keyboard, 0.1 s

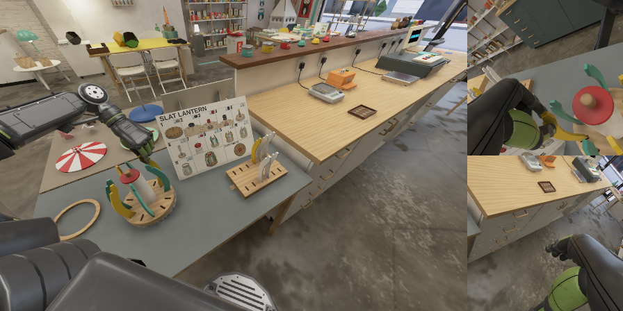R 422 210 133, 1 100 1, 53 -1 85, 96, tips 15 -12 123, 21 106 124, 4 106 125, -13 107 122, -28 104 102. L -306 397 370, 4 100 1, -90 3 43, 0, tips 16 -39 124, 17 -54 125, 6 -45 63, -10 -43 56, -22 -41 51. Base. Head 17 46. Camera 1407, 0 72 70, 100 0 0

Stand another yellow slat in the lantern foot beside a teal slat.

L> f1
